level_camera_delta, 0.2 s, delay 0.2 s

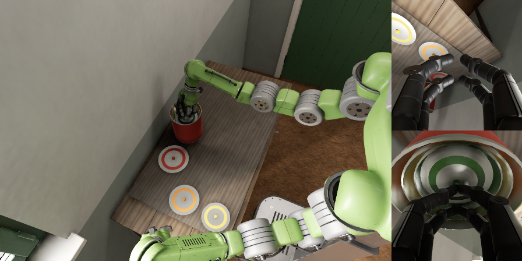R -121 998 725, -27 93 -25, 71 2 -71, 0, tips 18 -6 146, 18 10 146, -18 4 145, -18 -5 145. L -182 923 167, -10 93 36, -96 0 -27, 8, tips 18 12 146, 18 -12 147, -18 -11 146, -18 11 146. Base. Camera 1167, -5 84 54, 100 6 0

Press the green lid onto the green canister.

R498499501499500499500t501524485i500465477m500468477r500532478 L498501502500500500501t500500500i500499500m500500500r500500500 B500500500
